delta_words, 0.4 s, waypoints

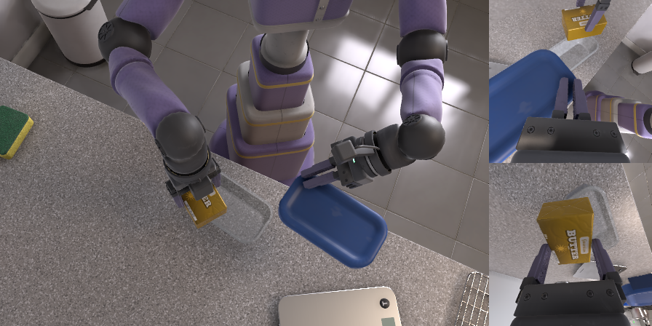R -50 707 217, 7 99 -12, 86 0 52, 60. L 135 662 227, -78 62 -14, -18 0 98, 7. Camera 839, 4 93 35, 100 -4 0

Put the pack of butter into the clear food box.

R right 48 down 4 near 2 tipnear 2 ccw 21 tipright 1 close 1 L left 1 tipaway 0 close 7
